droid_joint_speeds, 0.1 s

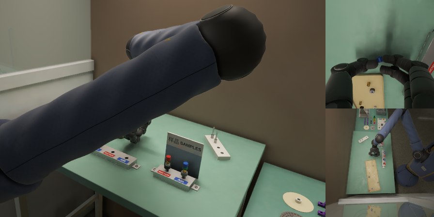R joints 21 124 -23 119 -67 30 -22, 457 -670 22, 9 8 -99, -72 70 0, 5, tips 0 -15 158, 15 14 160, -15 11 159. Torso joints 432. Base. Camera -394 -479 501, 88 -30 -37, -28 -95 9

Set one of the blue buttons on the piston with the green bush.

[0.55, -0.14, -0.51, -0.17, 0.22, 0.36, -0.18, 1.00, 0.000, 0.000, 0.000, 0.000, 0.000, 0.000, 0.000, 0.000, 0.000, 0.000, 0.000, 0.000, 0.00]
